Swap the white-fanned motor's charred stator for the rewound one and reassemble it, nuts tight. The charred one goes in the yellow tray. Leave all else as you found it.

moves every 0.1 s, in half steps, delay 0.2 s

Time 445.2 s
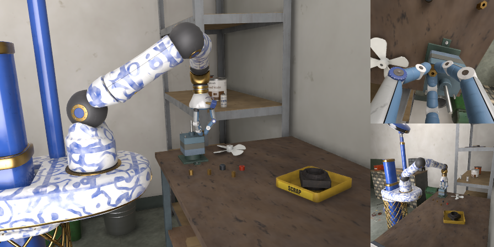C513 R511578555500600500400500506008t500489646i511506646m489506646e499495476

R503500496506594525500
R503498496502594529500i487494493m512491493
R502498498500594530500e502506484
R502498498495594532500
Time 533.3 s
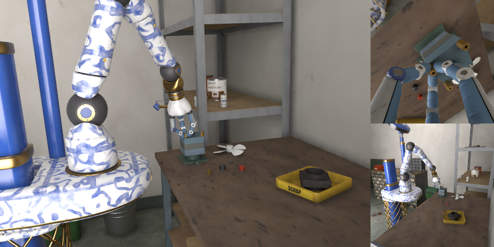C513 R494578550515596525589476539008t500489646i511505647m490507646e451459489

R500500498520616531500
R500500498518616529500i483495490m512490492
R500500500518616529500
R500500500520616529500
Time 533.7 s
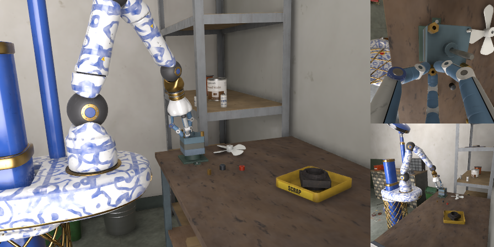C513 R495578550515596525590497456008t500488647i511505647m491507645e448459492

R500500500520618531500m510490493
R500500500518610529500
R500500500512568518500
R500500500503526507500
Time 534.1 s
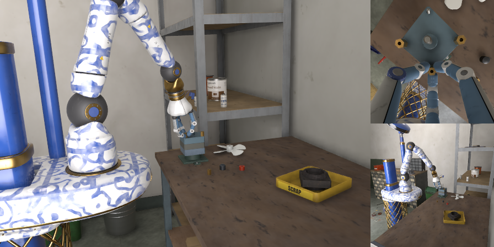C513 R495578550515596525525521406008t500487647i510505646m490506645e446459494

hold
Rt500512494i485496492m511492494
Rt500509495i489497494m508494495
R500498500500498498500t500503499i496499499m503498499
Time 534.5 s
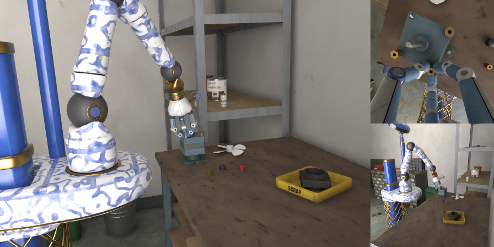C513 R495578550515596525514523404008t500487647i510505646m490505645e446459494

Rt500499500i501500500m499500500
R500500500500498500500t500499500i501501500m499500500
R500500500500490498500t500498500i501501500m499501500
R500500502494452487500t500498500i502501500m498501500
R500500502487412478500t500495500i505503500m496503500
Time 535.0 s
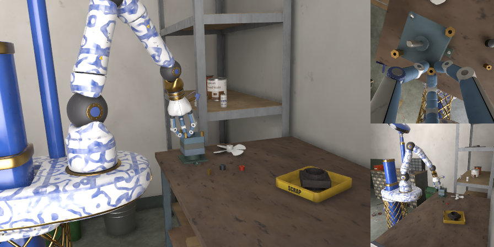C513 R495578550515596525516522404012t500485648i511506647m488506646e446458494

R500500500482392471500t500496499i506503499m494504500
R500500500482388471500t500498499
R498498500482386471500i502501500m498502501e516500486
R500500500482386471500m501500501
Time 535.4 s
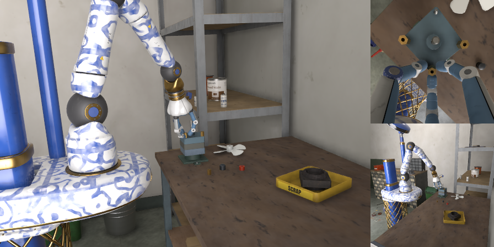C513 R495578550515596525572506431021t500481647i516509646m484509646e447459493

R500500500482386471500
R500500502482386471500
R500500500482388471500
R500500500482388471500
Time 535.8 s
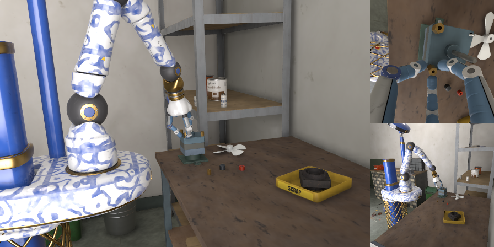C513 R494578550515596525598483508023t500481647i517509646m483510647e451459490

R500500500482386471500
R500500500482386471500
R498500498482388471500
R498500498482388471500e521506479
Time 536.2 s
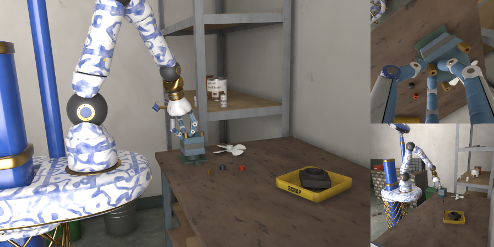C513 R494578550515596525554471579022t500481647i517509646m484509647e453459487

R500500500482386471500
R502500500482386471500
R500498500482386471500
R498500500480388471500
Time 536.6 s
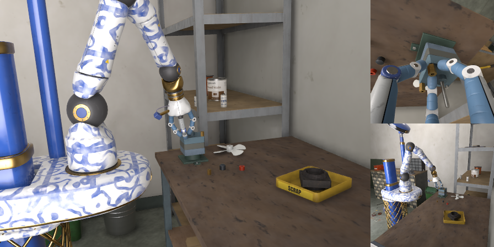C513 R494578550515596525472480594022t500481647i517509646m484509647e458461483

R500500498480388471500
R500500500482388471500
R500500498482388473500
R500500498482386471500e544526464
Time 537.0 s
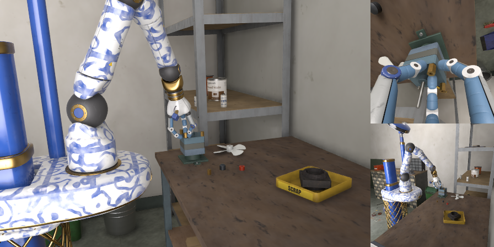C513 R494578550515596525410503543022t500481647i517509646m484509647e464463478

R502500500482386471500
R502500500484394473500
R500500502490434482500
R500500500497476493500
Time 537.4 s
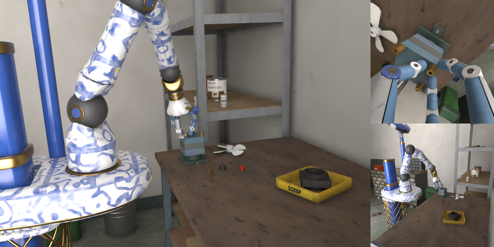C513 R494578550515596525411524462022t500481647i517509646m484509647e473469470

hold
hold
Rt500503500i498499500m502499500
R500500500500502500500t500505500i496498500m504497500
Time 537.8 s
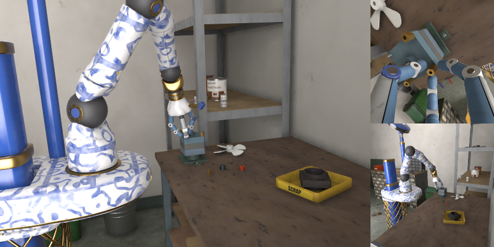C513 R494578550515596525421527445022t500481647i517509646m484509647e474469470

Rt500505500i496498500
R500498500502510502500t500505500i496498500m504497500
R498498500508548513500t500505500i496498500m505498500
R498500500515590524500t500501500i496498500m503499500
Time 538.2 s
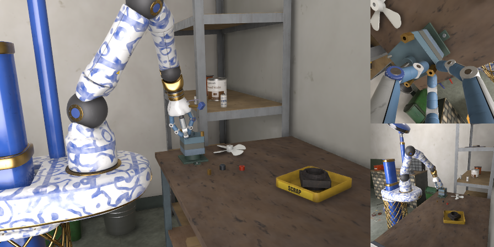C513 R494578550515596525419527447013t500486647i513507647m487507647e473469470

R498500500518612529500i496498500m500500499
R500500500518616529500t500505497i497498498m504497497
R500500500518616529500t500510495i492496495m510494494
R500500500518616531500t500514494i488494492m515491492
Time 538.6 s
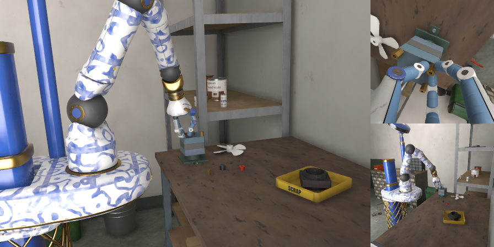C513 R494578550515596525402511519011t500486647i511506647m488507647e466464476

R498500500520618531500i487493492m515490491
R498498500520616529500
R498498500518616529500m515489491
R500498502518616531500m514489491
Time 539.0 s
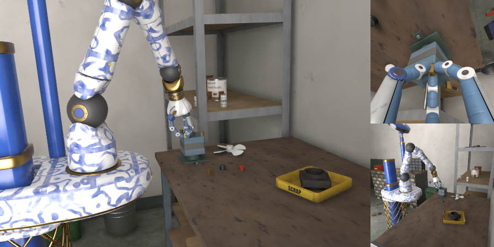C513 R494578550515596525450485586008t500489647i510506646m489508647e459461482

R500500502520616531500t500510495i487494493
R500500502520616529500
R500500502518616529500
R502500502518616529500
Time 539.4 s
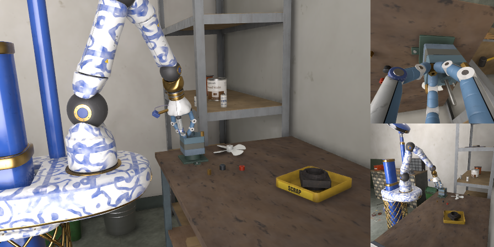C513 R494578550515596525535471589008t500489646i510506646m489508647e454459486

R502500500520616529500
R502500500520616529500
R502500500520616531500i485494491m513489491
R502500500520616531500
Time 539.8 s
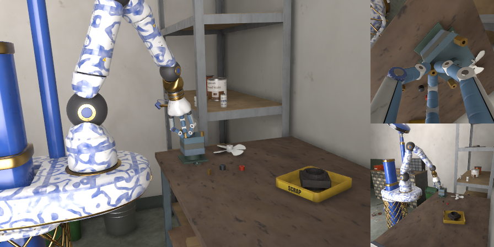C513 R494578550515596525594478526008t500489646i511506647m490507646e450459490

R500500500518616529500
R500500500518616529500
R500500500520616529500
R500500500520618531500
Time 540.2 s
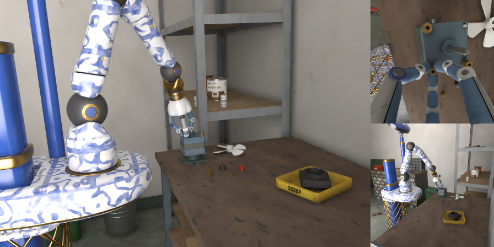C513 R494578550515596525583501444008t500488647i511505647m491506646e448459492

R500500500518618531500i484496491m511490493
R500500500516608527500
R500500500512568518500
R500500500505526507500
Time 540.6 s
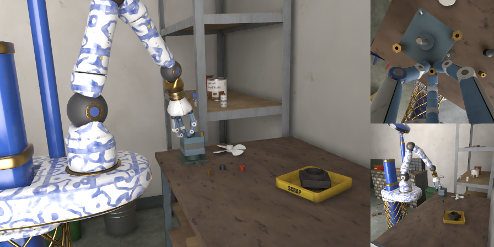C513 R495578550515596525512523403008t500487647i511505646m490506645e446458494

hold
Rt500512494i486496493m511491494
Rt500510496i490497495m509493496
Rt500503499i496499499m503498499
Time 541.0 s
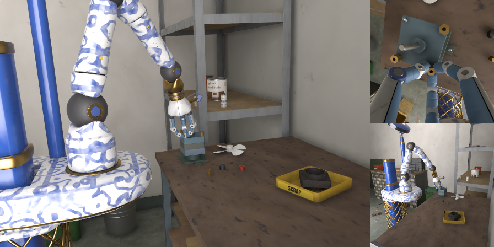C513 R495578550515596525500525403008t500487647i510505646m490505646e446458495

R500500500500498498500t500499500i501500500m500500499
Ri501501500m499501500
R500500500498490498500t500498499i501501499m499501499
R500500500494454489500t500498500i502501500m498501500
R500500500487412478500t500494499i504503500m495503500
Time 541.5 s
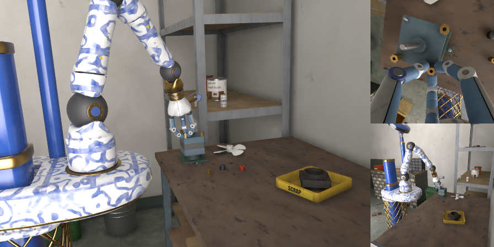C513 R494578550515596525502525403011t500485648i512506646m488506646e446458495

R502500500484392471500t500496499i506503500m495504500
R502498502482386471500i504503500m496503500
R500498502482386471500i501501501m499501501
R498500500482388471500i500500501e514502486
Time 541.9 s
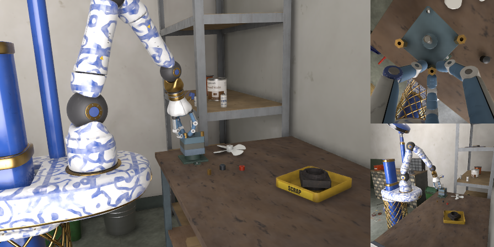C513 R495578550515596525562511422021t500481647i516509646m484509646e447459493

R498502500482388471500
R500500500482386471500
R500500500482386471500
R500500500482386471500
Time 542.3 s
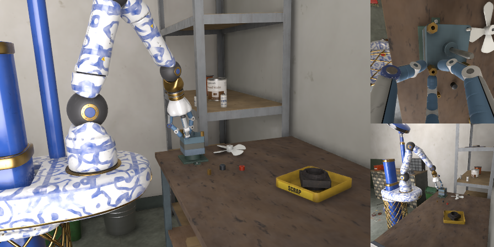C513 R494578550515596525599486493022t500480647i517509647m484509647e450459490

R500500500482386471500
R500500500482386471500
R498500498482388471500
R498500498482388471500e521504479
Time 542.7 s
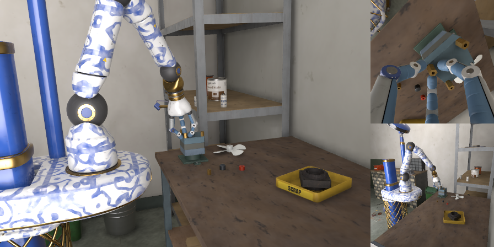C513 R494578550515596525566472570022t500480647i517509647m484509647e453459488

R500500500482386471500
R502500500482386471500
R500500500482388471500
R498498500482388471500
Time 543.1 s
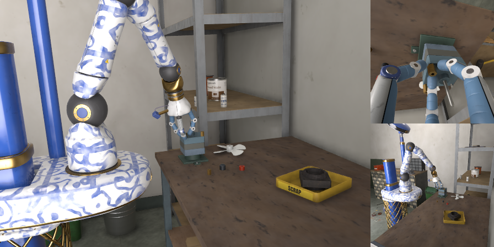C513 R494578550515596525486477596022t500480647i517509647m484509647e457460484

R500498498482388471500
R500500498482386471500
R500500500482386471500
R500500500482388471500
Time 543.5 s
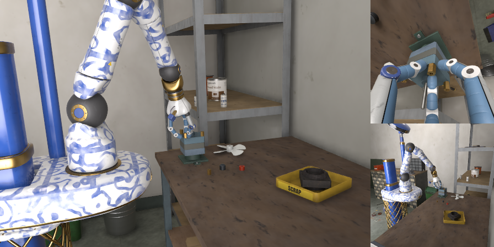C513 R494578550515596525417499555022t500480647i517509647m484509647e463463478

R500500500480388471500
R500500500482394473500
R502500500490432482500
R502500500497474493500
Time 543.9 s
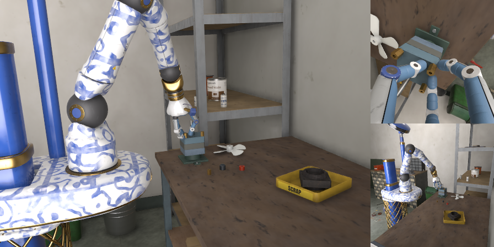C513 R494578550515596525405521475022t500480647i517509647m484509647e471467472

hold
hold
Rt500503500i497499500m503499500
R498500498500504500500t500505500i495498500m505498500
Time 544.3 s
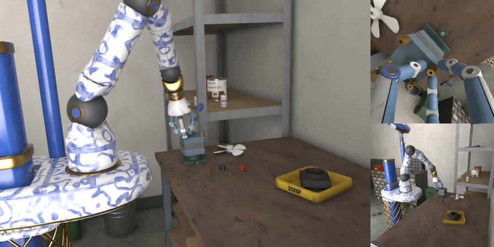C513 R494578550515596525414525456022t500480647i517509647m484509647e472468471

Ri495497500m505497500
R500500500502510502500t500505500i495497500m505497500
R500500500508548513500t500503500i495497500m505497500
R500500500515590524500t500499500i495497500m501499500
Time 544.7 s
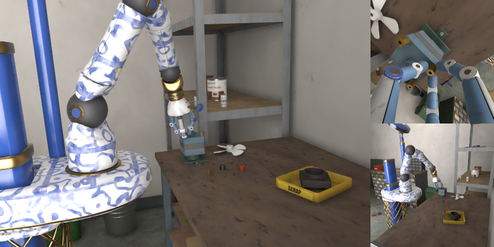C513 R494578550516596525413525458013t500485647i513507647m488507647e471467472

R500498500518612529500t500503499i496498498m504497498
R500500500518616529500t500508496i492496494m509494494
R500500502518616529500t500512494i487494491m514491491
R500498502520616529500t500511494i486494491m515489490
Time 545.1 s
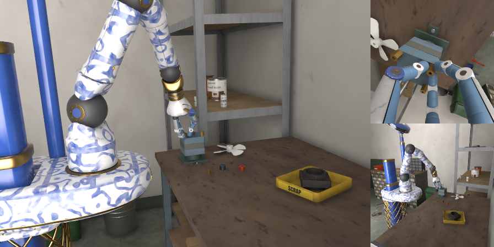C513 R494578550515596525403510522011t500485647i511505648m489508648e464463478

R500498500520618529500
R500498500520618529500
R500498500518616531500t500509496m514489491
R500498500518616531500
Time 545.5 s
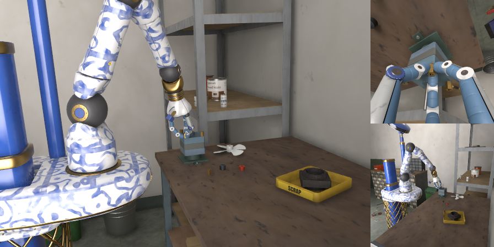C513 R494579550515596525454485587008t500488645i510505646m489508647e457460484

R500498500520616529500
R500498500520616529500m514488489
R500498500520616529500
R502498500518616529500
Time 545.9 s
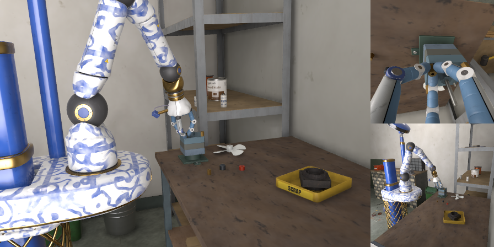C513 R494578550515596525538471588008t500488645i510505646m489508647e453459488

R500498498518616531500i485495492m513488491
R500498498520616531500
R500498498520616529500
R500498498518616529500
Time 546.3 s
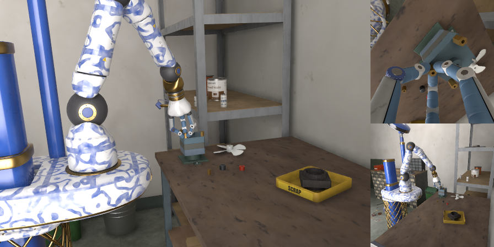C513 R494579550515596525595480523008t500488646i511505647m490507646e450459491

R498500500518616529500
R498500500520616529500
R498500500520616529500
R500500500518610529500
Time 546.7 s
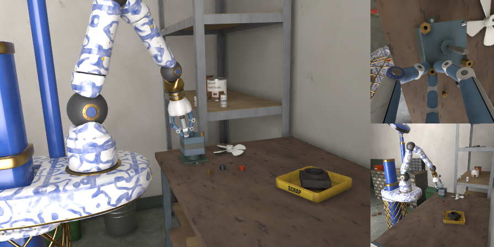C513 R495579550515596525581502442008t500487646i511505647m490506646e448459493

R500500500512570518500i484496491m511490493
R500500500505526507500
hold
Rt500509495i487497493m509492494
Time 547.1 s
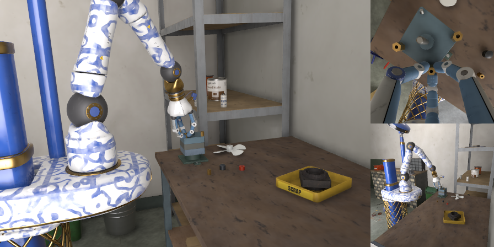C513 R495579550515596525530520407008t500486647i510505646m490506646e446458494

Rt500506497i492499496m506495497
R500498502500498500500t500502499i497499499m502498499
Rt500499500i501500500m499500500
Ri501500500m499500500
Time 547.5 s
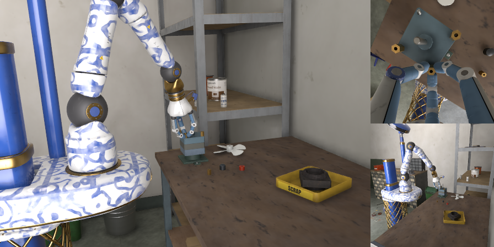C513 R495578550515596525530520407009t500486647i510506646m490506646e446458494

R500500500498492498500t500498500i501500500m499500500
R500500500492452487500t500497500i502501500m498501500
R500500500485412476500t500496500i505502500m496502500
R500500500484392471500i505503500m496503500
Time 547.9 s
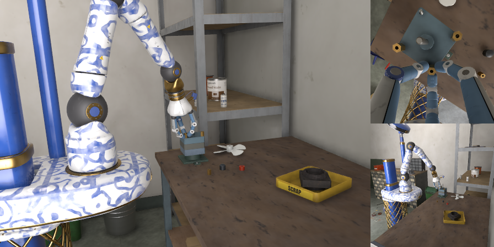C513 R495578550515596525544516411013t500484647i512507647m488507646e447458494

R500500502482386471500m496502500
R500500500482386471500i501501500m498501501e516502484
R498500500482386471500
R500500500482388471500
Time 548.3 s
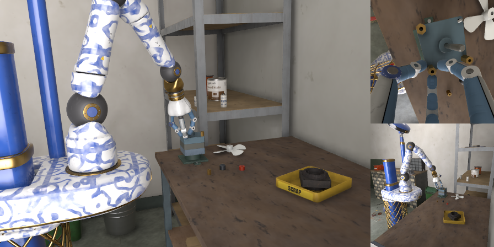C513 R494578550515596525595492471022t500481647i517509647m484509646e449459492

R500500502482386471500
R500500500482386471500
R498500498482388471500
R498500500482388471500
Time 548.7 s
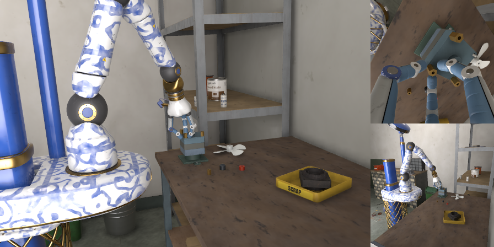C513 R494578550515596525581473552022t500481647i516509647m483509647e452459489

R500500500482386471500
R500500500482386471500e523506479
R500500500482386471500
R500500498480388471500
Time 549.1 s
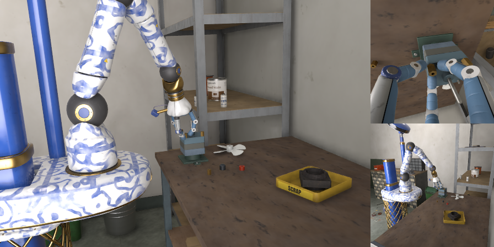C513 R494578550515596525510473596022t500481647i516509647m483509647e455460485

R500500498482388471500
R500500500482386471500
R500500500482386471500
R500500500482388471500
